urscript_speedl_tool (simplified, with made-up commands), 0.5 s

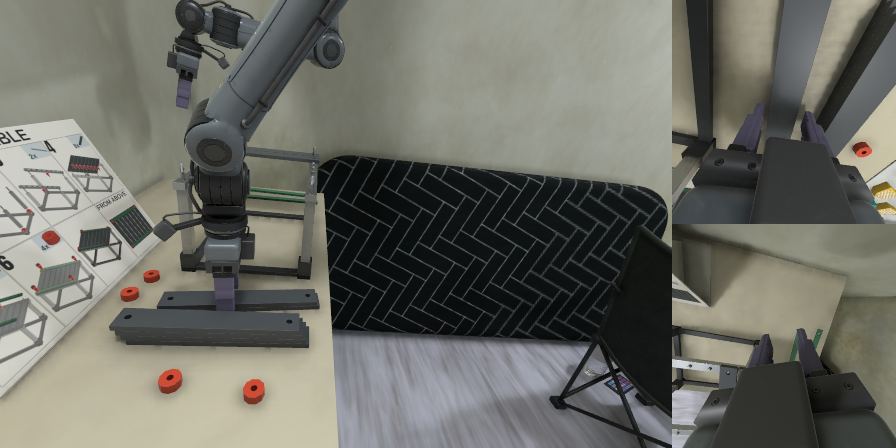R -422 79 907, -22 98 0, -43 -10 90, 36. L -154 353 444, 0 100 0, 18 0 -98, 54. Base. Camera 381, 5 40 91, 99 -12 0

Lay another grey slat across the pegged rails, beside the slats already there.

right: speedl(in_tool([0.000, 0.000, 0.000, 0.00, 0.00, 0.00]), a=5)
right: rq_move(157)
left: speedl(in_tool([-0.001, -0.001, 0.001, 0.00, 0.00, 0.00]), a=5)
left: rq_move(255)
set_base([0.000, 0.000, 0.000])
